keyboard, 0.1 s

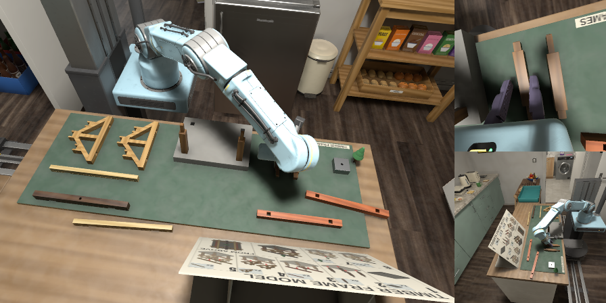R 193 689 503, 7 82 57, 99 0 -12, 30. Camera 727, 3 80 60, 100 -4 0

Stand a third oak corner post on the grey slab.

> a1 f3 x30
